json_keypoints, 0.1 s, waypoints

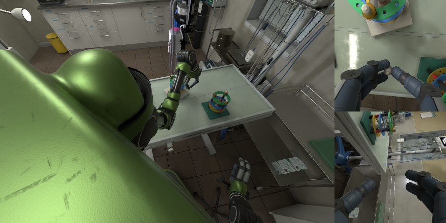R 408 -72 197, 90 40 -17, 16 7 99, 49, tips 0 -34 145, 12 33 146, -12 33 146. L 573 436 210, -5 3 -100, 91 -41 -6, 2, tips 0 10 146, 12 -9 147, -12 -10 147. Base. Head 52 57. Camera 76 56 812, 34 43 -84, 79 -62 0
{"right": {"points": [300.1, -120.1, 217.8, 402.5, -74.0, 163.3, 413.4, -69.4, 231.6], "thumb": [0.0, -33.6, 145.2], "index": [11.5, 32.8, 146.4], "middle": [-11.5, 32.8, 146.4]}, "left": {"points": [579.0, 432.9, 329.9, 583.4, 431.8, 209.5, 563.1, 440.9, 210.7], "thumb": [0.0, 9.5, 145.5], "index": [11.5, -9.4, 146.8], "middle": [-11.5, -10.3, 146.5]}, "base": [0.0, 0.0, 0.000], "head": [0.907, 0.987]}

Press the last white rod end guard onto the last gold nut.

{"right": {"points": [299.2, -118.1, 218.8, 402.0, -73.5, 163.4, 413.2, -68.7, 231.7], "thumb": [0.0, -33.8, 145.2], "index": [11.5, 32.2, 146.6], "middle": [-11.5, 32.2, 146.6]}, "left": {"points": [650.9, 346.3, 334.8, 654.2, 344.0, 214.5, 637.5, 355.9, 215.5], "thumb": [0.0, 5.5, 144.0], "index": [11.5, -6.1, 145.4], "middle": [-11.5, -8.1, 145.5]}, "base": [0.0, -0.1, 0.000], "head": [0.889, 0.990]}
